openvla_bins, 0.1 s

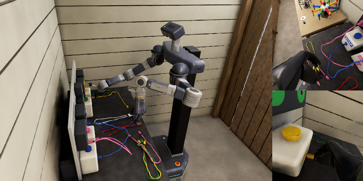R -369 64 1762, -34 82 46, -11 -52 85, 0, tips 17 45 125, 23 60 125, 6 51 126, -10 43 56, -22 42 51. L -23 162 1214, -39 61 68, -33 -79 52, 24, tips 15 -27 124, 24 -66 125, 6 -66 125, -10 -40 66, -21 -39 59. Base. Camera 1014, 2 -86 -51

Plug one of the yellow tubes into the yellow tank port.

127 129 127 128 128 128 0 128 129 127 128 128 128 128 128 128 128 128 128 128 128 128 128 128 128 128 128 128 64 128 128 128 128 128 128 128 128 128 128 128 128 128 128 128 128 128 128
